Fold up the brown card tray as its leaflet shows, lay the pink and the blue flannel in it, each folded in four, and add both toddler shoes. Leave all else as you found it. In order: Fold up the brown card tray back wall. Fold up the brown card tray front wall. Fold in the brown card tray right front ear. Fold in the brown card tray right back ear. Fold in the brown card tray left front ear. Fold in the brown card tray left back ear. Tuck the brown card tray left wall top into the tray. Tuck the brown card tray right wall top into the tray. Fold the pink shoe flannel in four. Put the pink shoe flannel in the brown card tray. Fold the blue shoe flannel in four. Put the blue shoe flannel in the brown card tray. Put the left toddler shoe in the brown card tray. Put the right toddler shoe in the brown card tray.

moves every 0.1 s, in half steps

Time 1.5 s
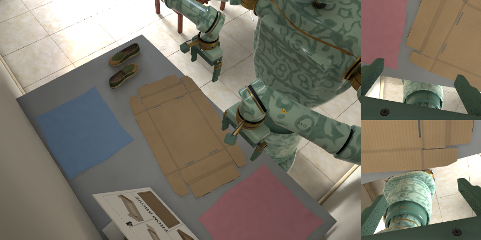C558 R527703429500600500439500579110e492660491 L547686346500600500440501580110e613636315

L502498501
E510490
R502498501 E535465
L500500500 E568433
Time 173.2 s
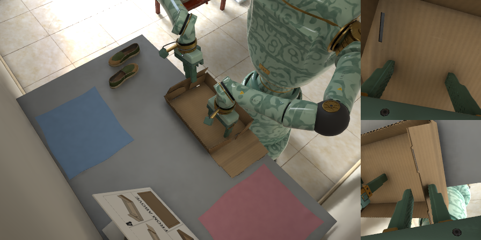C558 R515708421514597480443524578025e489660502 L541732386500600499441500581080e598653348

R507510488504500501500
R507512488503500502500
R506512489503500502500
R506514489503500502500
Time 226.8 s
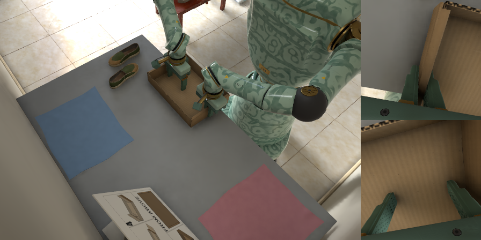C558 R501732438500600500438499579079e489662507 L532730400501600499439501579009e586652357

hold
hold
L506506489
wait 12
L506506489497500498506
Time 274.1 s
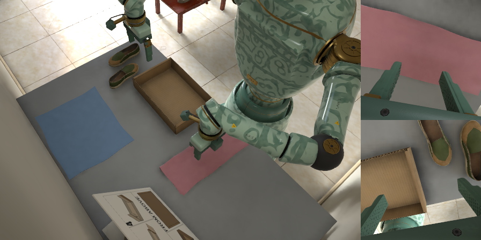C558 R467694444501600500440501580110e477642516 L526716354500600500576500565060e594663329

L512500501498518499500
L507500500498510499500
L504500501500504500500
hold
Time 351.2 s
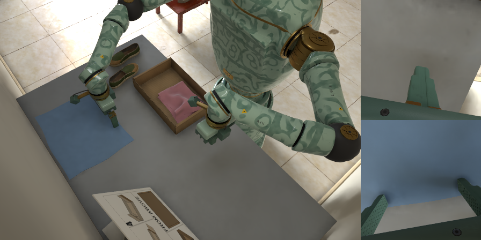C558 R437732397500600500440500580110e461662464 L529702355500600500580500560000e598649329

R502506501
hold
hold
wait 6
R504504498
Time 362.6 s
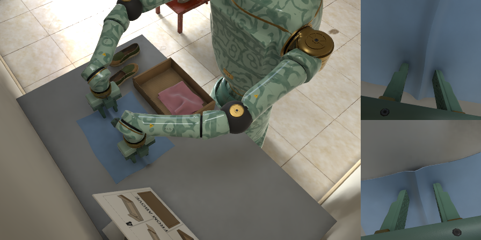C558 R438733400500600499580500560036e459665468 L470732355500600500580500560036e543668357

hold
R500504500500500500497 L501506498500500500497
hold
R500506500500500500497 L501506498500500500497
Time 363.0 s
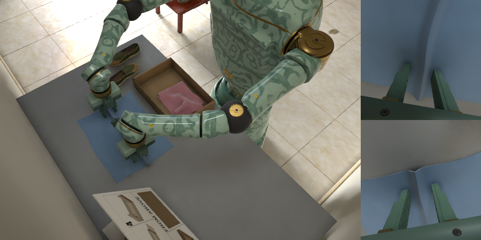C558 R438733399500600500580500560031e459665468 L470732355500600500580500560031e543668357

hold
R500504500500500500497 L501506498500500500497
R500506500
R500506500500500500497 L501508498500500500497
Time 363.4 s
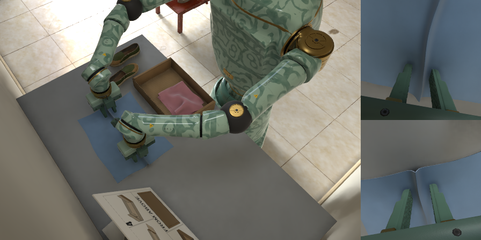C558 R438733399500600500580500560026e459665468 L470732355500600500580500560026e543668357

hold
R500504500500500500497 L500506500498500499497
R500506500
R500506500500500500497 L501506498500500500497
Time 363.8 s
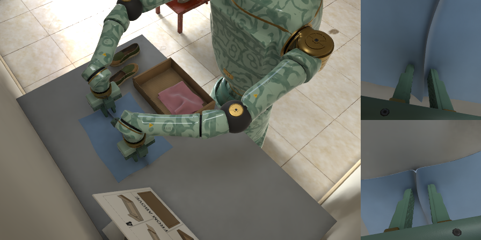C558 R438733399500600500580501560020e459665468 L470732356500600499580500560020e542668357

hold
R500506500500500500497 L503506500500500500497
hold
R499504502500500500497 L501508498500500500497
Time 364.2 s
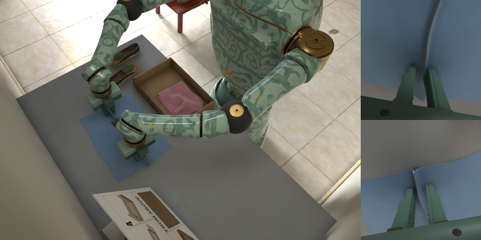C558 R438733399500600500580501560015e459665468 L470732356500600500580500560015e543668357

hold
R500506500500500500497 L501506498500500497497
hold
R500506500500500500497 L501506498500500500497
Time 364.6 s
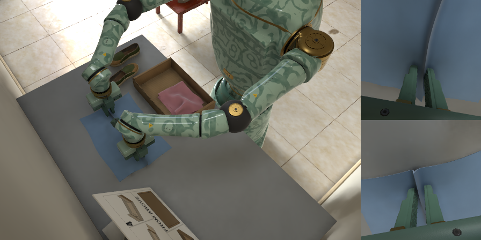C558 R438733400499600500580501560011e459665468 L470732355500600500580500560011e542668357

hold
R500506500500500500497 L502506501500500500497
hold
R500504500500500500497 L501508498500500500497
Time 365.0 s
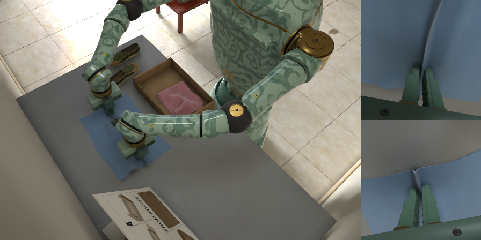C558 R438733400499600500580501560002e459665468 L470732356500600500580500560002e542668357

hold
R500506500 L501506498
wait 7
L501508498
hold
L501506498
hold
hold
hold
hold
hold
R500498500 L501500498500498497500
R500490500500498497500 L501492498
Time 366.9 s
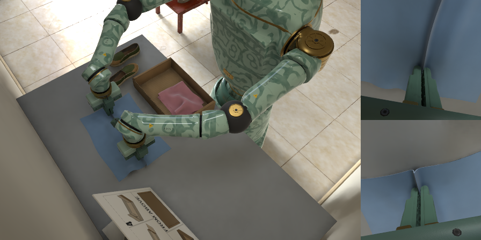C558 R438732399500600500580501560002e459665468 L470732355501600500580499560002e542668357

R499478502 L501480498
R499468502 L503468500
R500464500 L503464500
R500466500 L502466501
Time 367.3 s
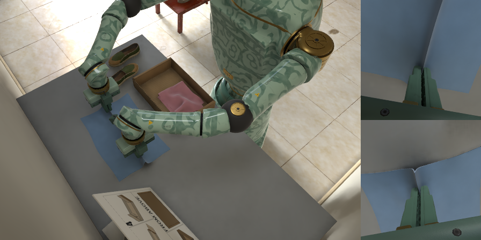C558 R438726399500600499579500561002e458662469 L470725355501600500580500560002e543666356

R502466501 L502466501
R502466501 L502466501
R502464501 L500464500
R499466502 L500468500
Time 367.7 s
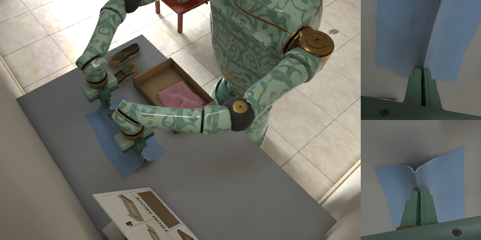C558 R438719399500600499580500561002e458658469 L470718355501600500580500560002e543662355

R496466499499500502500 L497466498498498503500
R495468496496500505500 L495466496496498505500
R494466495495500506500 L494466495495500506500
R494468495497500508500 L494468495495500506500
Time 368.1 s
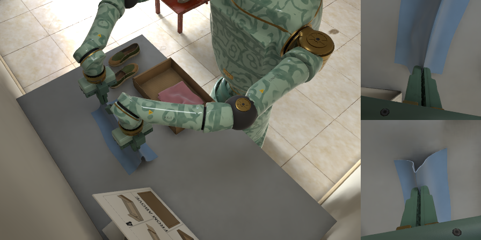C558 R436712399497600497580504560002e457654470 L469711354497600497579504561002e543658354

R494468495497500508500 L494468495495500506500
R492466494495500506500 L493468492495500506500
R490468493494500508500 L489468491494500508500
R487470490494500508500 L487472490494500508500
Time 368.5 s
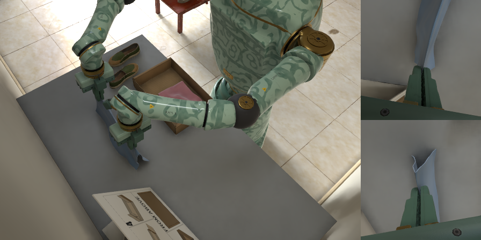C558 R434705397492599493579511560002e457650471 L466705353492599493579511561002e544655353

R483474487493500510500 L483474487493500510500
R479478484491500511500 L479476484491500511500
R483482487493500510500 L483480487493500510500
R487486490495500506500 L487488490495500506500
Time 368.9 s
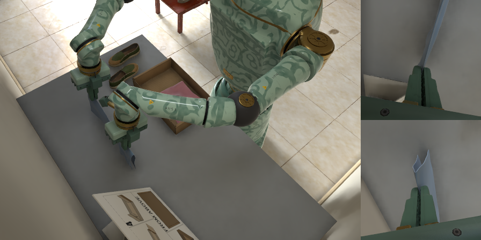C558 R430701394485598488578519560002e457648470 L463701350485598489578519560002e544653354

R494492495 L495494494
R498496499499500502500
L500498500499500502500
L502498501
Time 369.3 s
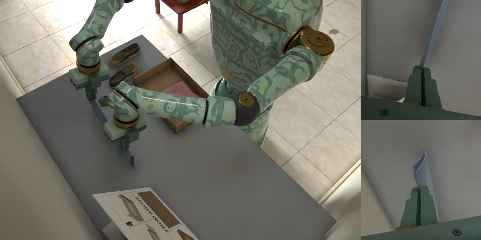C558 R430701393484598488578520559002e457648470 L462700349484598488578520559002e543653354

hold
hold
hold
hold
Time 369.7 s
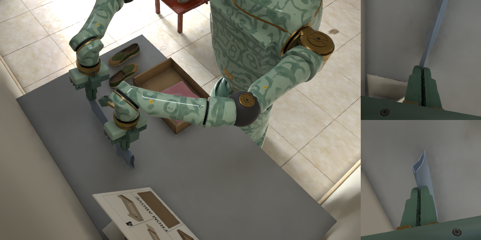C558 R430701393484598488578520559002e457648470 L462700349484598488578520560002e544653354

hold
hold
hold
hold
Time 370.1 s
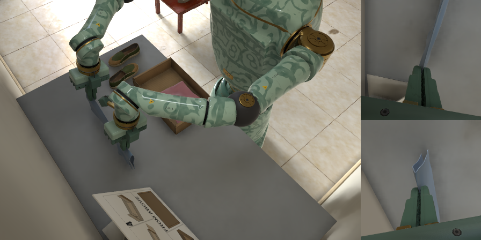C558 R430701393484598488578520559002e457648470 L462700349484598488578520560002e544653354

hold
hold
hold
hold
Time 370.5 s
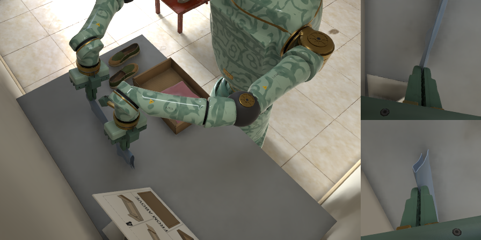C558 R430701393484598488578520559002e457648470 L462700349484598488578520560002e544653354

hold
R503504502499500502500 L503504502
R506508505 L505508504
R508514509499500502500 L508514506497500500500
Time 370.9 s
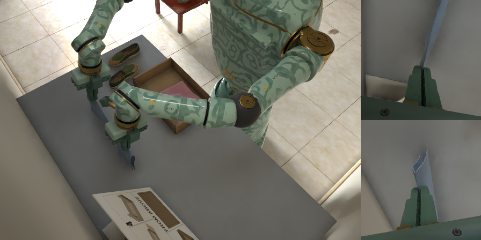C558 R431702394484598487578521559002e457649471 L462702350484598487578520560002e544654353

R510516510 L511516509496500502500
R514516511498500503500 L515516509498500503500e519502482
R516514512 L519514512
R518512516498502503500 L519510515498500503500
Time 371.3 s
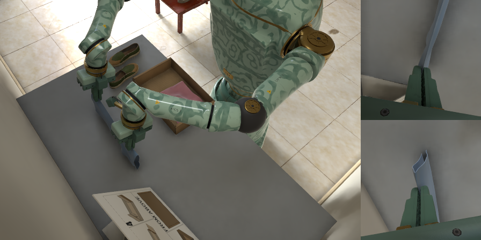C558 R433706396482597486577523559002e455650475 L466705352482597486577523559002e548655350

R518510516 L519510515
R519510515498500503500 L520510513498500503500
R519510515 L519512515
R516512515499500502500 L519512515499500502500
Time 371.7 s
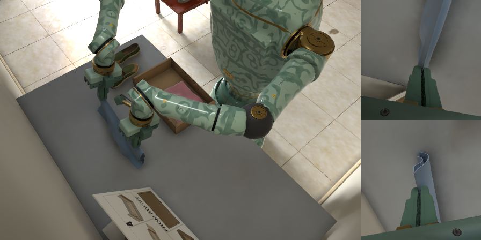C558 R437708399480597484577526558002e454652480 L469708355480597484577526559002e552656346

R517514513499500502500 L517512513499500502500
R517514513498500503500 L519514512499500502500
R517512513 L517514513499500502500
R517514513499500502500e496514512 L517512513499500502500
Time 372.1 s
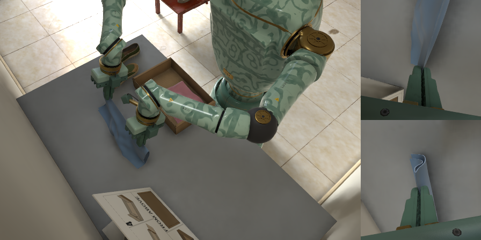C558 R441711402478596482577528558002e452654483 L473711358478596483576527558002e554657344

R515514514500500503500e496516512 L517514513499500502500
R516516512500500503500e497512510 L516516512498500503500
R516514512499500502500 L517516511
R516516512499500502500 L517516511499500502500
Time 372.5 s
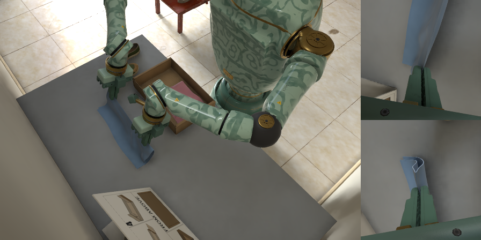C558 R444715404477596482576529558002e452656486 L477714360476596482576530558002e557659342

R515518514498500503500 L516516512497500500500
R513518513 L514516511
R514516511499500502500 L514516511499500502500
R516516512499500502500 L516518512499500502500
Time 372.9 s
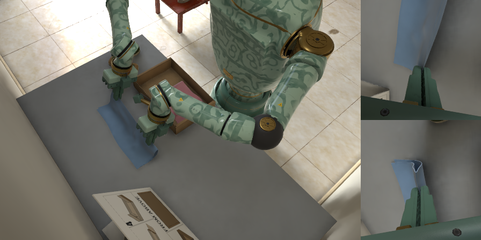C558 R447719406476595481576531558002e451659488 L479718362475595481576531558002e559661341

R516518512 L516518512499500502500
R515518514499500502500 L516518512499500502500
R516518512 L514516511
R514516511500500503500 L517516511499500502500
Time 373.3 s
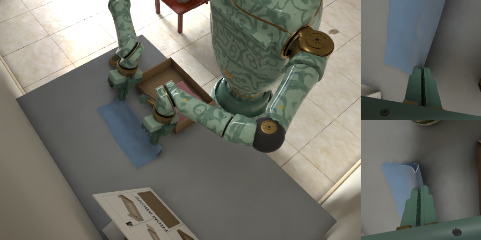C558 R450723409475595480575532557002e451661491 L482722365474595480575532557002e560663340

R514518511 L517518511
R516518512499500502500 L516518512
R515518514 L514518511499500502500
R513516513 L514516511
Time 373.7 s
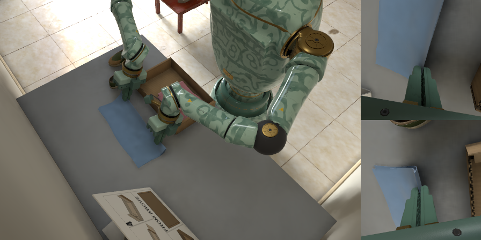C558 R453727411474594479575533557002e451663492 L486726367473594480575534557002e562665340

R514516511 L514516511
R513514510 L513514510
R510510507 L510510507
R505504504 L508504503
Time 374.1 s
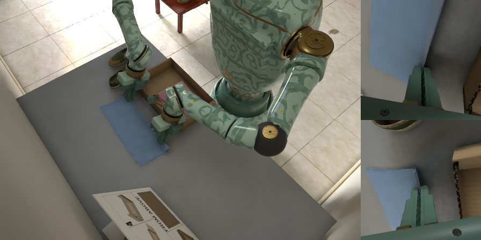C558 R456729413474594479575533557002e451665493 L488729369473594480575534557002e563667340

hold
L500500500
hold
hold
hold
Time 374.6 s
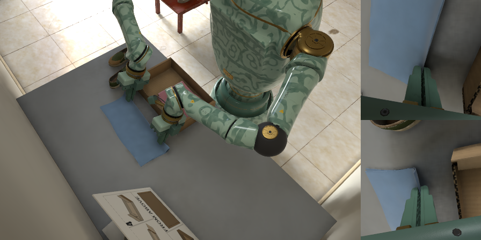C558 R456729413474594479575533557002e451665493 L488729369473594480575534557002e563667340

R502498501499500502523 L502498501498500499523
hold
L502498501500500500500
R500500500
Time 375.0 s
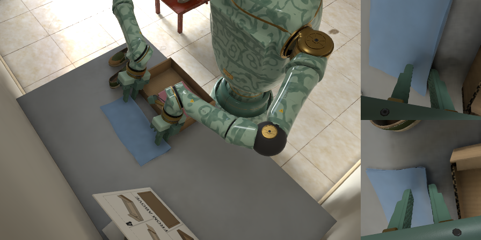C558 R456729413473594479575534557025e451665493 L488729369474594479575533557025e563667340

hold
R502498501 L500498500
R502496501 L502496501
R503490502 L503490502
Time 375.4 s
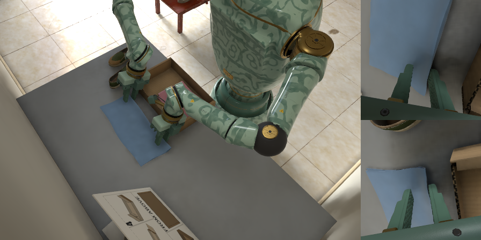C558 R456729413473594479575534557025e451665493 L488729369474594479575533557025e563667340

R506482505 L506482505
R510468507 L510468507
R513458510 L511458509
R513448510 L511446509
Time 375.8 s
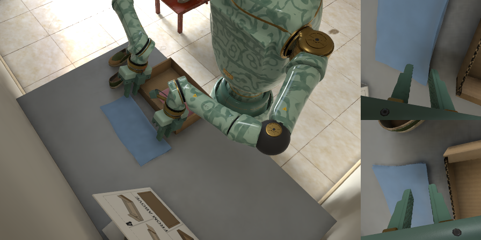C558 R458722415473594479575534557025e451661495 L490722370473594479575534557025e563663339

R511444509 L510444510
R508462506 L507462508
R503486502
hold
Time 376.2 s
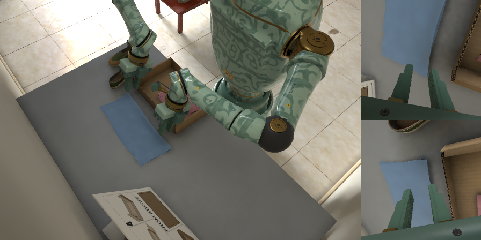C558 R459716415473594479575534557025e450657495 L491715371474594479575533557025e564658338

hold
R501496498503494500527 L511490496501500498500
R500492493506488499500 L520480490504500495500
R503488487508480499500 L532470484506500492500
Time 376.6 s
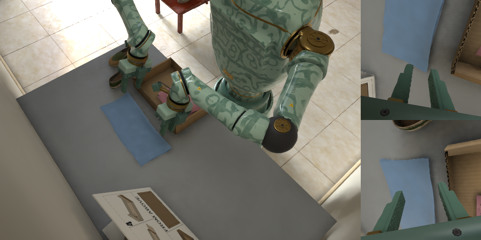C558 R459715414475595480571532562052e450656495 L494713370476595481576531558025e565657337

R503486482510474500500 L540464480509500489500
R502486481510472500500 L544460479509500489500
R501486483511472499500 L545462477509500489500
R502484481511470499500 L545462477509500489500
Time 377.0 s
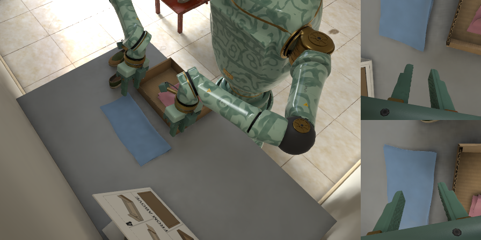C558 R459712410480596483557526578052e451653490 L503705365483598487578521559025e573651334

R502484481511470499500 L547466475509500489500
R502486481511470499500 L551472473507500490500
R501488483510472500500 L553480470506500492500
R503492482508472499500 L553482470506500492500
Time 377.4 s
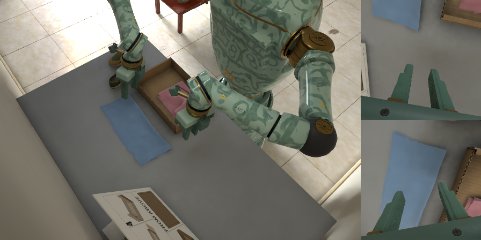C558 R459710406483598487539519590052e452649485 L513700359489599492579513560025e583648331

R505496481507470498500 L553482470506500492500
R505502481505470496500 L553482470506500492500
R503504480504470498500 L553484470503500492500
R503506480506470499500 L554484469503500492500
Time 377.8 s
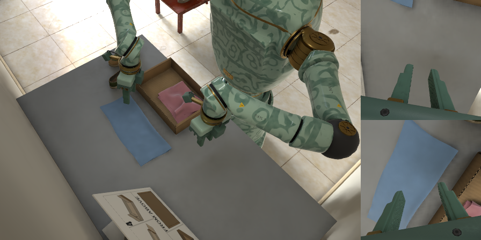C558 R460710402488599488518514597052e454648480 L524696352494600495579507560025e595646329

R505506481506470499500 L553484470505500494500
R505504481505470496500 L553484470506500492500
R505504481505470496500 L552482472506500492500
R505506481504470498500 L544486476
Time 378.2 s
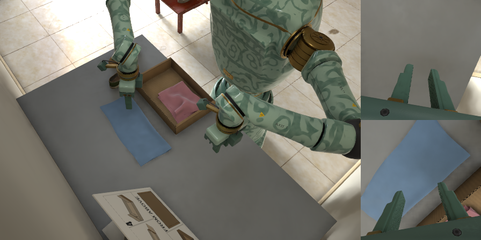C558 R460712398493599491496509599052e455648475 L535692345499600500580501561025e606646329

R505506481504470498500 L531490483501500496500
R503506482505470496500 L516494492
R502504481506470499500
R503504480506470499500 L502500501501500498500
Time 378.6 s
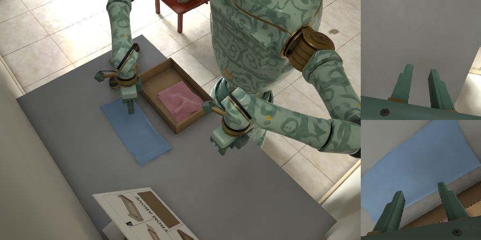C558 R461713394496600493474505596052e458648470 L538692344501600500580500561025e609646329

R506504479504470498500
R505506481505470496500
R503506482504470498500
R503504482504470498500
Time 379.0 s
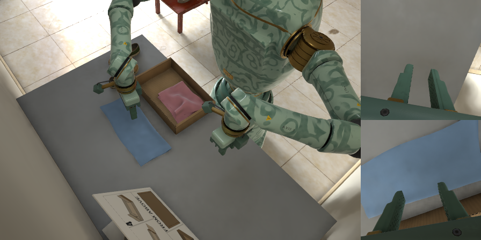C558 R461714389499600497453503588052e461648464 L538692344501600500580499560025e609645329

R503504482504472498500
R504504485504476498500
R503504490503482500500
hold
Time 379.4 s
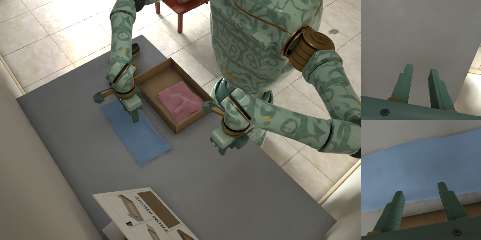C558 R462715386501600500440501580052e464649459 L538692344501600500580499561025e609645329

R500498500500498500500
R500498500
hold
hold
R500506500
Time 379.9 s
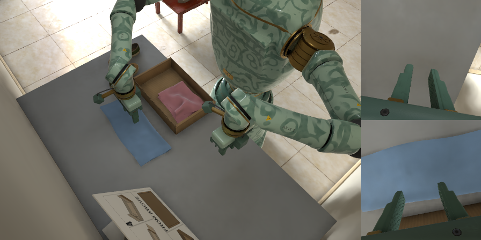C558 R462715386501600500439501580052e464649458 L538692344501600500580499561025e609645329

R499514502
R497524500502502501500 L500498500
R497530500
R498534499
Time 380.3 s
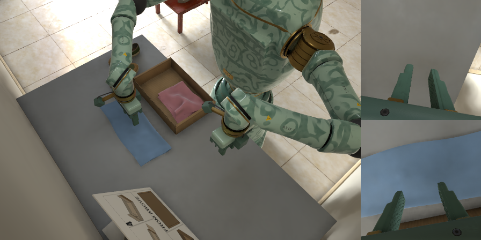C558 R461720386500600500440500580052e465652457 L538692344501600500580499561025e609645329

R496534499499502502500
R496534499
R494534501500502500500
R496526499
